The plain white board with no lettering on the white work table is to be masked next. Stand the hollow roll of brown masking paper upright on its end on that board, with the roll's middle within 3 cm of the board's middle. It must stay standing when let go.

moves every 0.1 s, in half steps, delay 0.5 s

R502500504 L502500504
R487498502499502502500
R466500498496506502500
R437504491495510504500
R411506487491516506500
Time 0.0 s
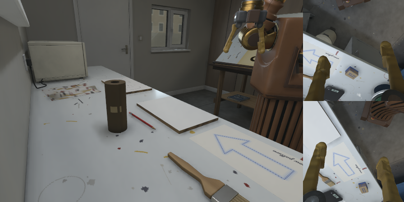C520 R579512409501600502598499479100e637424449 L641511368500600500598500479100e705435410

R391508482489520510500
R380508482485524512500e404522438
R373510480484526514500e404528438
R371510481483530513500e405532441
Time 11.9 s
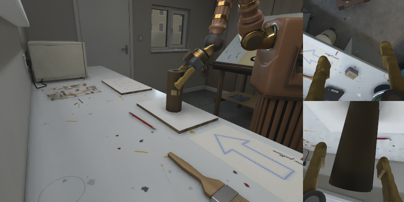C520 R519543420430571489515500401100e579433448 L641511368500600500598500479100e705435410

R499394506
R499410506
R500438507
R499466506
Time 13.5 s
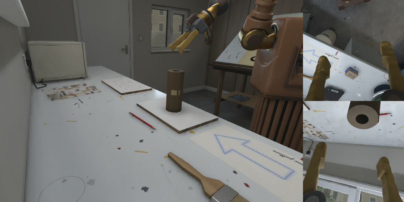C520 R519511420430571490515500401100e615423444 L641511368500600500598500479100e705435410

hold
hold
hold
hold
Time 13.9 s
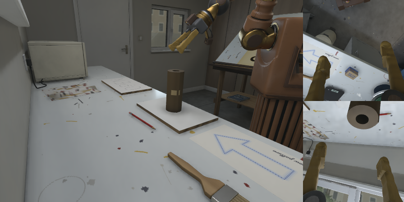C520 R519511420430571490515500401100e615423444 L641511368500600500598500479100e705435410

done
